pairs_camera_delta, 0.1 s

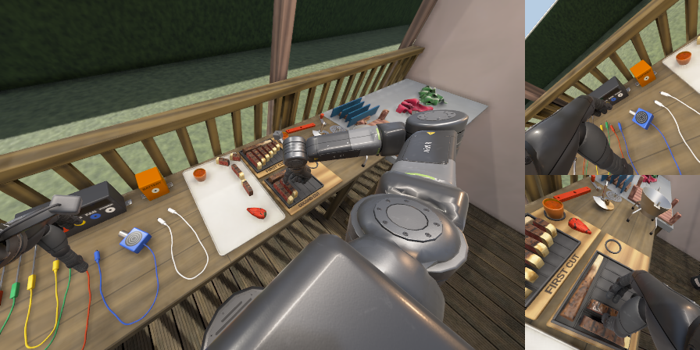R 109 19 703, -31 61 73, 82 -22 53, 25, tips 15 27 124, 24 67 125, 6 67 125, -10 40 66, -21 39 59. L -385 140 363, -3 66 75, 65 59 -48, 96, tips 15 12 123, 21 -106 124, 4 -106 125, -13 -107 122, -28 -104 102. Base. Head -41 47. Camera 612, 3 -65 -76

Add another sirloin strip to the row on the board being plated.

R: position x=-23 y=-20 z=-9 rotation rx=+0.0 ry=+1.1 rz=-1.6 grip=-1 thumb thumb_x=+0 thumb_y=+0 thumb_z=+0 index index_x=+0 index_y=-1 index_z=+0 middle middle_x=+0 middle_y=+0 middle_z=+1 ring ring_x=+0 ring_y=+0 ring_z=+0 little little_x=+0 little_y=+0 little_z=+0 | L: position x=+1 y=+0 z=-1 thumb thumb_x=+0 thumb_y=+0 thumb_z=+0 | base forward=+0 left=+0 turn_left=+0.0 | head pan=+0.1 tilt=+0.0
